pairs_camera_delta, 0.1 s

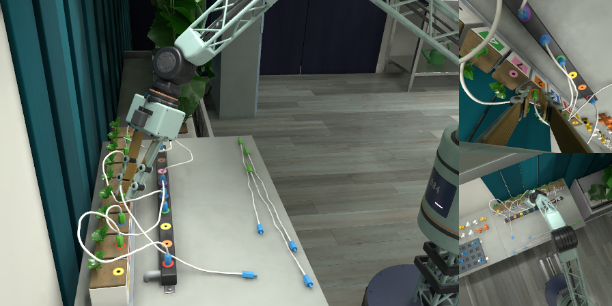R -262 96 1147, -36 93 8, 76 34 -55, 24. Base. Camera 1583, 4 -87 -49

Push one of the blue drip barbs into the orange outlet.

position x=+9 y=-20 z=-2 rotation rx=+0.4 ry=+0.6 rz=+0.0 | base forward=+0 left=+0 turn_left=+0.0
